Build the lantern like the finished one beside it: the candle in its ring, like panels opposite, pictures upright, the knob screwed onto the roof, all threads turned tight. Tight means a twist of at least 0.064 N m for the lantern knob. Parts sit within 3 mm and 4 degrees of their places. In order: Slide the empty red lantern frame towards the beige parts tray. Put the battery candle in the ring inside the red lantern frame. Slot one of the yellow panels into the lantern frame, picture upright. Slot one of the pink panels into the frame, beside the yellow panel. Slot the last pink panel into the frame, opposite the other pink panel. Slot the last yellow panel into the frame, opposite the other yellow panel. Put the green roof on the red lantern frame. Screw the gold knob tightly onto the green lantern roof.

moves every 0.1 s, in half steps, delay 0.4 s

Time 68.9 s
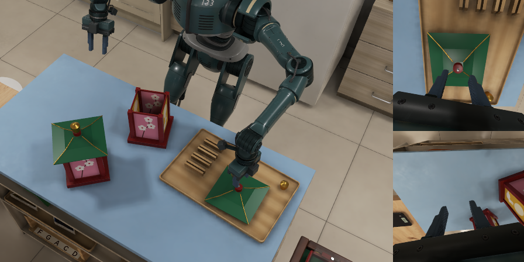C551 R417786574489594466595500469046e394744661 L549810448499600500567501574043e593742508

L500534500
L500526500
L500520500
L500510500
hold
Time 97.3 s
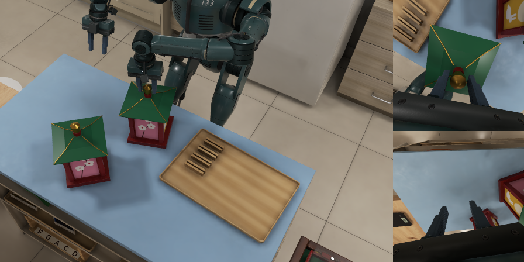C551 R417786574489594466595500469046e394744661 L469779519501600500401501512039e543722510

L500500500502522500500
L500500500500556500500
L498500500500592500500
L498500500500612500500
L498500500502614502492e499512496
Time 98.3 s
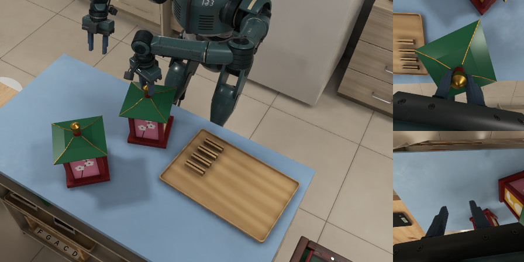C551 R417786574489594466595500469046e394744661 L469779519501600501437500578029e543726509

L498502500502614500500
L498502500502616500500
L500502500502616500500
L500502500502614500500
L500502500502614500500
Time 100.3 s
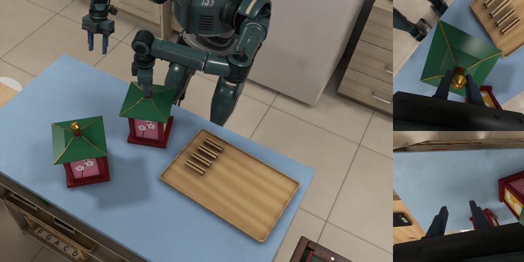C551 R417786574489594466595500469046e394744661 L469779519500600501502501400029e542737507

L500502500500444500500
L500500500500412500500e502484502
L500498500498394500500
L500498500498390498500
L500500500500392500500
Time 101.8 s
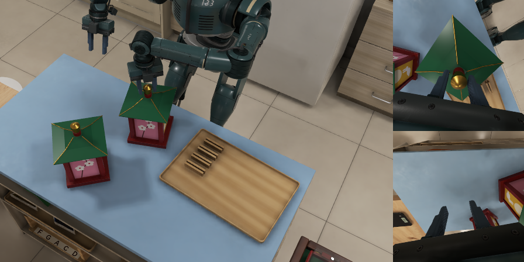C551 R417786574489594466595500469046e394744661 L469779519501600501593499537039e543733508

L500500500500390500500
L500500500500390500500
L500500500498392500500
L500500500498392500500
L500500500500390500500e501480506
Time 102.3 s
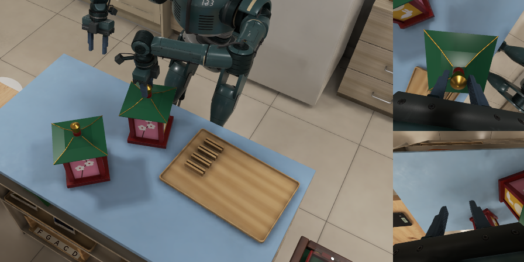C551 R417786574489594466595500469046e394744661 L469779519501600501521499598039e543729508

L500500500500390500500
L500498500498390498500
L500500500500392498500
L500500500500398500500
L500500500500434500500
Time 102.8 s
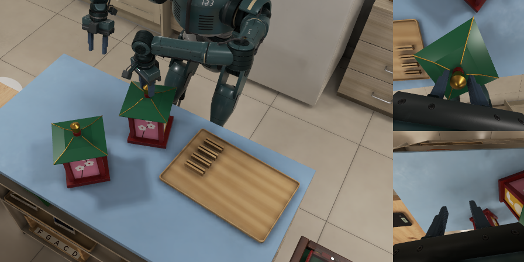C551 R417786574489594466595500469046e394744661 L469779519500600501430500572039e544726509

hold
L500500500500496500500
hold
hold
L500500500500508500483
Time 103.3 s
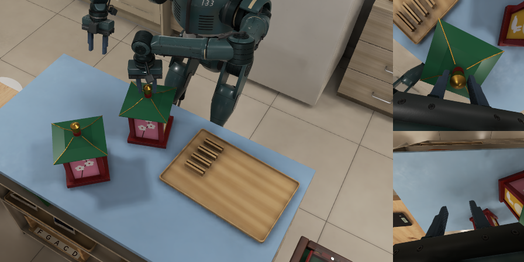C551 R417786574489594466595500469046e394744661 L469779519501600501400501494039e543722511

L500500500500522500500
L500500500500554500500
L498500500500586500500
L498500500500602500500
L498500500502606502492
L498500500502606502500e501510496
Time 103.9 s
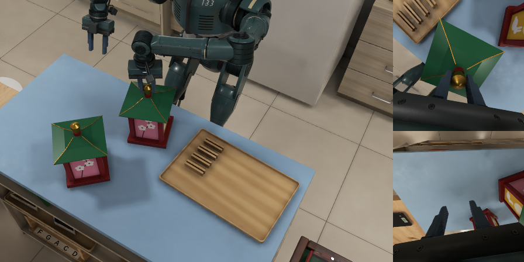C551 R417786574489594466595500469046e394744661 L469779519501600501400501499029e543722510

L498500500502606502500
L498500500502606500500
L498500500502606500500
L498502500502606502500
L498502500502606502500
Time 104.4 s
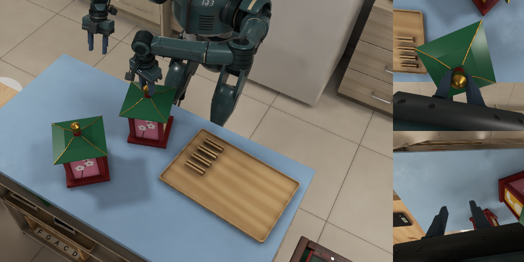C551 R417786574489594466595500469046e394744661 L469779519501600501434500575029e543726509

L498502502502606500500
L498502502502606500500
L498502502502608500500
L498502500502606500500
L500502500502606500500
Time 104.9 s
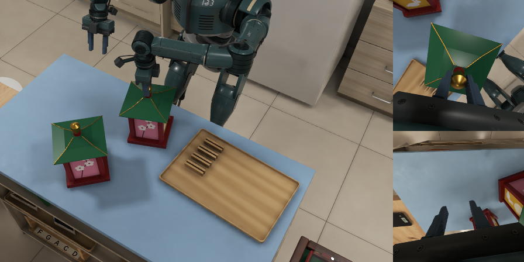C551 R417786574489594466595500469046e394744661 L469779519501600500522499597029e543729508

L500502500502606500500
L500502500502606500500
L500502500502606498500e496504501
L500502500502606498500
L500502500502604498500
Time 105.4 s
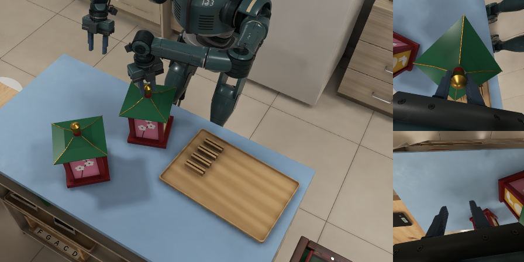C551 R417786574489594466595500469046e394744661 L469779519500600500592500538029e543733508

L500502500502592500500
L500502500500578500500
L500502500500570500500
L498502500500568498500
L498500500500568498500
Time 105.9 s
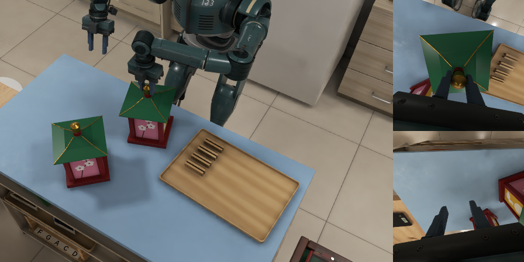C551 R417786574489594466595500469046e394744661 L469779519500600501585500448029e543735507

L500500502500564500500
L500500500500542500500
L500500500
L500500500500504500500
hold
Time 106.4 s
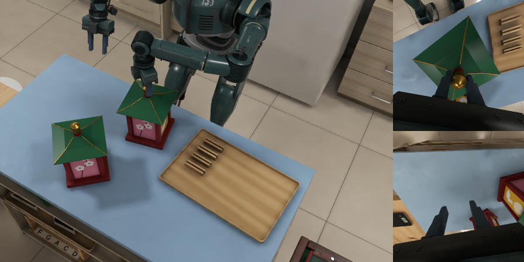C551 R417786574489594466595500469046e394744661 L469779519501600501536500407029e542737507

hold
L500500502500502500531
hold
hold
hold
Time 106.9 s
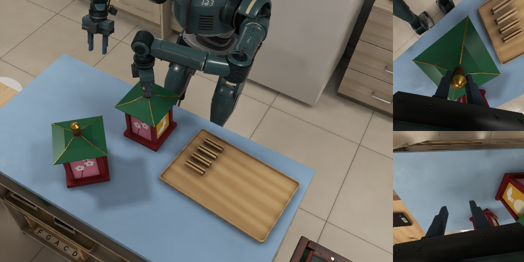C551 R417786574489594466595500469046e394744661 L469779519501600500519500402029e542737507

hold
hold
L500498498
L500490498
L500476500
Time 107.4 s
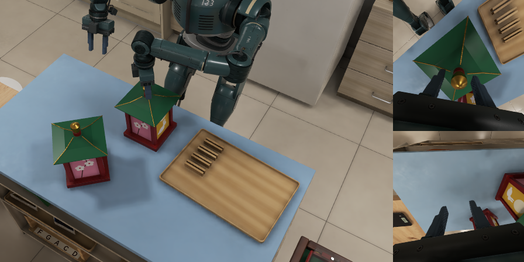C551 R417786574489594466595500469046e394744661 L469779519501600500518500402059e542737507

L500458502
L500442502
L509430505
L518426510500496500500e511450508
L529442516500486500500e527446506
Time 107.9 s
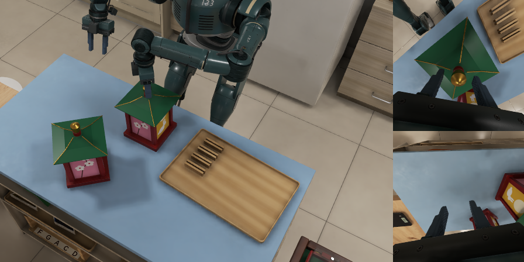C551 R417786574489594466595500469046e394744661 L469776519501600501518500402060e542736507

L538464523500474500500e535456503
L549482531502466500500
L556490534502462500500e552474496
L560492538500462500500e559468500
L562494537500462500500e557472502
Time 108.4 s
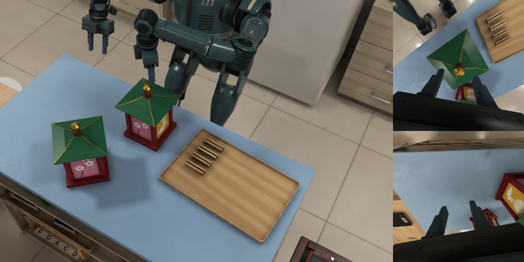C551 R417786574489594466595500469046e394744661 L473760522501600500524500403060e544725509

L556496534500466500500
L546496528502472500500
L531496522502482500500
L520496513500490500500
L509498505500496500500
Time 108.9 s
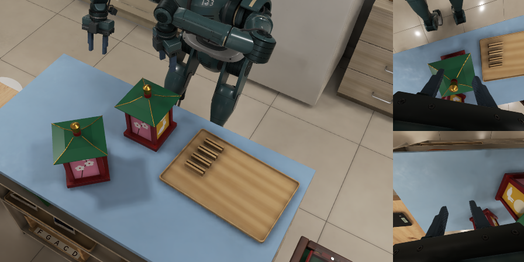C551 R417786574489594466595500469046e394744661 L488757531500600500555500417060e557718509

hold
hold
hold
hold
hold
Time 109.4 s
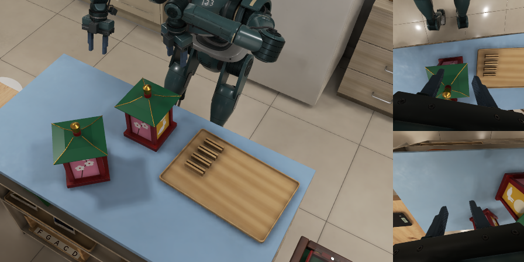C551 R417786574489594466595500469046e394744661 L494757535500600501565501424060e564717509

hold
hold
hold
hold
hold
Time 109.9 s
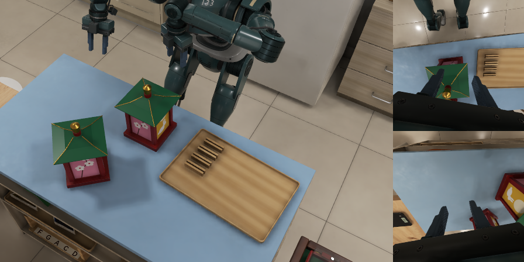C551 R417786574489594466595500469046e394744661 L494757535500600501565501424060e564717509

hold
hold
hold
hold
hold
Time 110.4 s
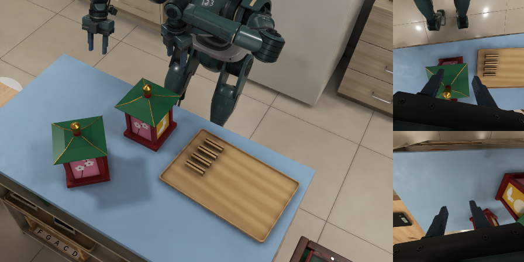C551 R417786574489594466595500469046e394744661 L494757535500600501565501424060e564717509

done
